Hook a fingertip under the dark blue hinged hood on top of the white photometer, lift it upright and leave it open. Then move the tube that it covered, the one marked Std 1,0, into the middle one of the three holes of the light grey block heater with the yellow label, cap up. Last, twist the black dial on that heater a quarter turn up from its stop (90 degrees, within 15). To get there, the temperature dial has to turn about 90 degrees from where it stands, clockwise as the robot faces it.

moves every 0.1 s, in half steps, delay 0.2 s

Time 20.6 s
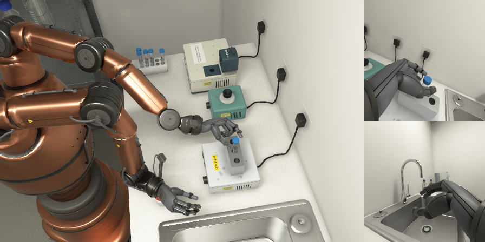C554 R495744351593536492511452413035t513516605i520563605m505563605r491534556e439669387 L527729396568539438432501426022t512485604i512436605m505463562r492466555e422679445

hold
R495504520 L483494515
R490508544 L467486531
R484514568 L454478547500498500500
R480518582 L447476553500498502500
R479524588 L443474560500496502500
R482526585 L438472565502494501500
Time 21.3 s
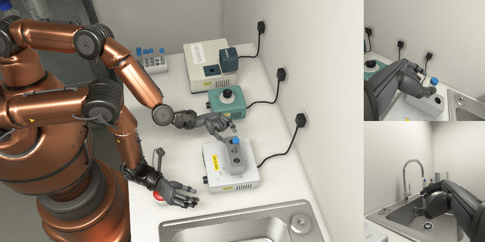C554 R493746362593536492511452413035t513516605i520563605m505563605r491534556e439671393 L520726403569539438433501426022t512485604i512436605m505463562r492466556e423664454

R491536570 L436472572503492503500
R499548554 L434470575503490503500
R508554531 L434472575501490504500
R516552513 L436472574501490504500
R517546504 L436470574503490503500
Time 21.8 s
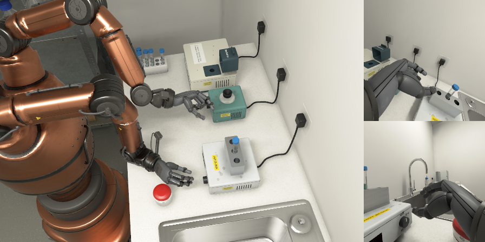C554 R490756380593536492511451413035t513516605i520563605m505563605r491534556e438682402 L503719422572541444438500421022t512485604i512436605m505463562r492466556e419645468

R513536503 L436470574503490503500
R506520500 L441474569502492501500
L447476561502492501500
L462482545
L476488529500496502500
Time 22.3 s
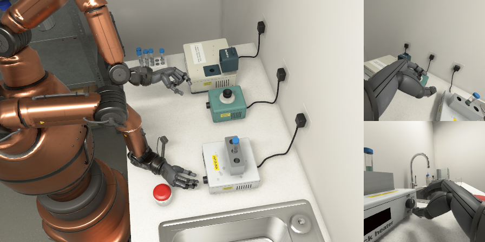C554 R494766381593536492511451413035t513516605i520563605m505563605r491534556e437690402 L486711441575543450445500417022t512485604i512436605m505463562r492466556e410631479

R500500500 L489496513
hold
hold
hold
R511504501
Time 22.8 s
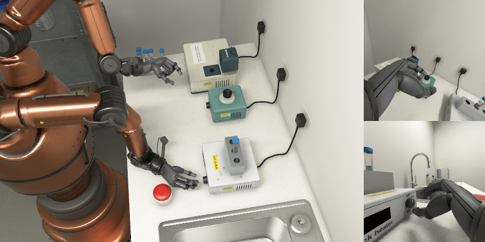C554 R494766381593536492511452413035t513516605i520563605m505563605r491534556e437690402 L482709446576544452447500415022t512485604i512436605m505463562r492466556e408628481

R523508502
R527508501
R523506502
R519504503
R517504502 L498498500
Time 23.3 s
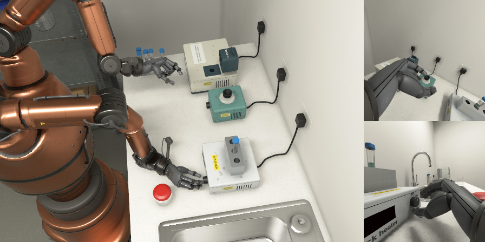C554 R499768382593536492511451413035t513516605i520563605m505563605r491534556e437693402 L482709446576545452447500415022t512485604i512436605m505463562r492466556e408628481

R511500501
hold
hold
hold
hold
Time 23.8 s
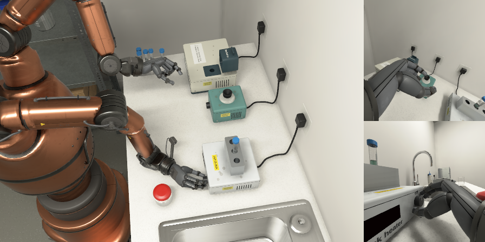C554 R501768382593536492511452413035t513516605i519563605m505563605r491534556e436694402 L482709446576545452447500415022t512485604i512436605m505463562r492466556e408628481

R500500500t500506500i501496500m500495500
hold
R500498500i500495500m500495500
R500498500t500505500i500495500m500495500
Rt500504500i500495500m500495500
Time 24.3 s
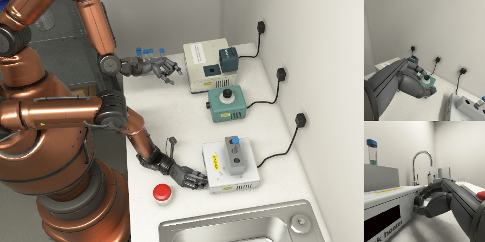C554 R501768382593536492511452413026t513521605i520560605m505559605r491534556e436694402 L482709446576545452447500415022t512485604i512436605m505463562r492466556e408628481

Rt500504500i500495500m500495500
Rt500499500i500495500m500501500
Rt500501500i500499500m500499500
Rt501510497i499496499m500495498r500500499
Rt501519494i499493497m500490496r500500497
Rt502524491i498489496m500488495
Rt502519494i499491497m500490496
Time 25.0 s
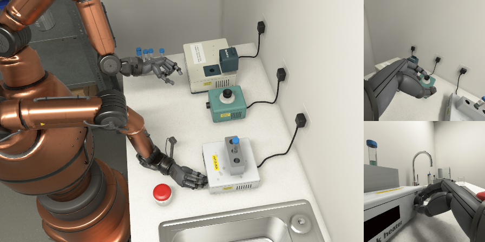C554 R501768382593536492511452413019t513524604i520555605m505556606r491534555e436694402 L482709446576545452447500415022t512485604i512436605m505463562r492466556e408628481

Rt501515495i499493498m499492497r500500498
Rr500500498
Rr500500498
Rr500500498
hold
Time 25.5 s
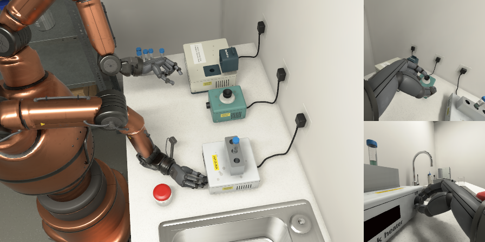C554 R501768382593536492511452413018t513525604i520555605m505556605r491534552e436694402 L482709446576545452447500415022t512485604i512436605m505463562r492466556e408628481

R500500500504500501500r500501498
R500500500511500501500
R500500498519500503500
R500500498528500503500r500501498e506468490
R500500498534500504500t502517495i499492498m500490497
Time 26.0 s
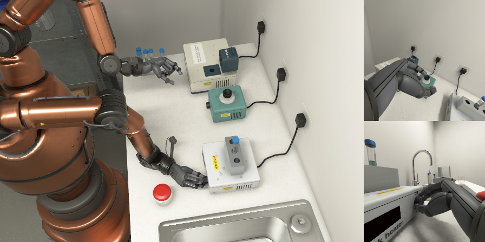C554 R501768382593537494511456411018t512525604i520555605m505556605r491534549e437691400 L482709446576544452447500415022t512485604i512436605m505463562r492466556e408628481

R500500498536500505500t503519494i499491498m500489496
R499500496539498507500t503521492i498490497m500488495r500501499
R500500498538498505500t502518494i498491497m500490496
R500500498538500505500t501515495i498492498
R500500498538500505500t501514496i499493498m500491497
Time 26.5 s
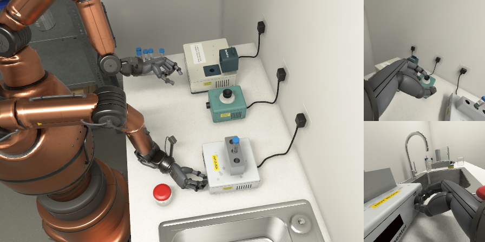C554 R501768382591540506513484402017t513525604i520555605m505556605r491536547e439683396 L482709446576544452447500415022t512485604i512436605m505463562r492466556e408628481

R500500498538500505500t501516494i499491497m500490496
R500502498536500505500t501519494i499490497m500489496
R500502498536500505500t501517494i498491497m499490496
R500500498538500505500t501516495i498492498m499491497
R500502498538500505500t501518494i498491497m499490496
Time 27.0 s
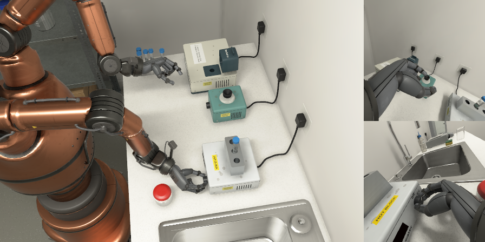C554 R501768382590539521513522403018t513525604i521555605m506555605r491536547e439674383 L482709446576545452447500415022t512485604i512436605m505463562r492466556e408628481

R500502500538500505500t501520493i498490497m500489495
R498502500536498505500t500521492i498489496m500489495
R500502500536498505500
R500502500538500505500
R498502500538500505500
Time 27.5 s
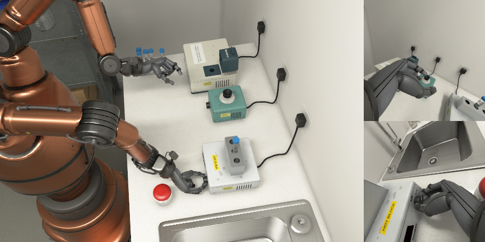C554 R501768381588533534511555417017t513525604i520555605m505555605r491536547e437669369 L482709446576545452447500415022t512485604i512436605m505463562r492466556e408628481

R498502500538500505500 L500500500
R499504502538498505500
R499504502536498505500
R499502502533498506500
R499502502524500504500
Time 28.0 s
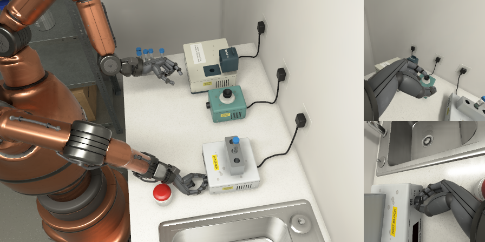C554 R501768381587523544508581441017t514525604i520555605m505555605r491536547e432670354 L482709446576545452447500415022t512485604i512436605m505463562r492466556e408628481

R499502502517500502500
R497502505511500501500
R497502505506500500500
hold
hold
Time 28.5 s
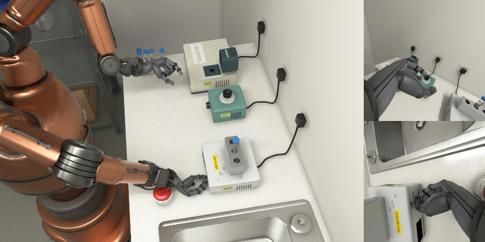C554 R501768381586517548506590457017t514525604i520555605m505555605r491536547e429673347 L482709446576545452447500415022t512485604i512436605m505463562r492466556e408628481

R497502505500498500500
hold
hold
R497500505t500515495i499492498m500491497
Rt500505499i500497500m500497499
R497498505t500499500i500501500m500501500
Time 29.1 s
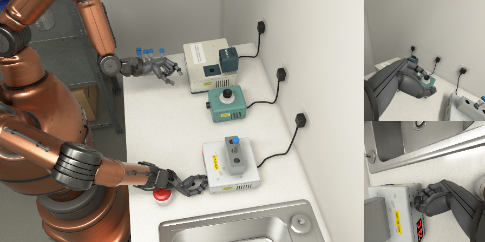C554 R501768381586517548506590458018t514525604i520556605m506556606r491536547e429673346 L482709446576545452447500415022t512485604i512436605m505463562r492466556e408628481

R497494503t500497500i500503500m500503500
R494490491t499495500i499505500m500504500
R492486477t499490500i499508500m500507499r500499504
R488474470t499492500i499507500m499507499
R484464471i500503500m500504500r500499504
R481454482r500499505
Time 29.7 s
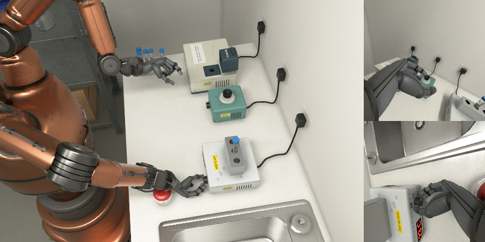C554 R499765377586517549506590457035t513517604i520564606m506564605r491535549e426670343 L482709446576545452447500415022t512485604i512436605m505463562r492466556e408628481

R477446491m500499500e484444496
R481452499r500499504
R487466499
R493482498
hold
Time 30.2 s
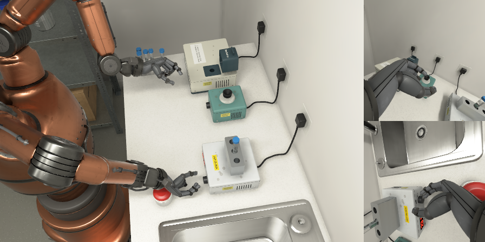C554 R495753375586517549506590457037t513515604i520564606m505565605r491534555e422658341 L482709446576544452447500415022t512485604i512436605m505463562r492466556e408628481

hold
hold
hold
hold
hold
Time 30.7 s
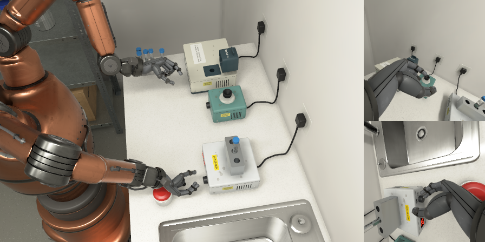C554 R494752375586517549506590457037t513515604i520564606m505565605r491534555e422657341 L482709446576545452447500415022t512485604i512436605m505463562r492466556e408628481

hold
hold
hold
hold
hold
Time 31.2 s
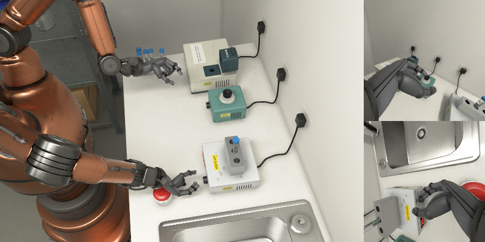C554 R494752375586517548506590457037t513515604i520564606m505565605r491534555e422657341 L482709446576545452447500415022t512485604i512436605m505463562r492466556e408628481

done
